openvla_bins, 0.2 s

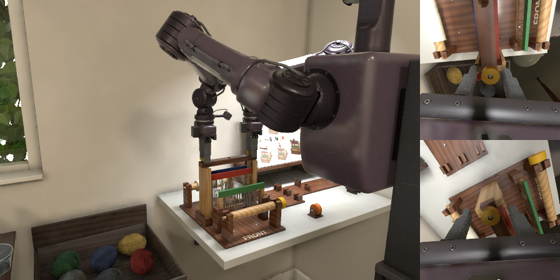R 158 44 1166, 0 98 21, 14 21 -97, 63. L -18 62 1069, 0 98 21, 33 20 -92, 42. Base. Camera 537, 0 -98 -21

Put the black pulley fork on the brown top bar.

128 128 128 128 128 128 174 128 128 128 128 128 128 98 128 128 128
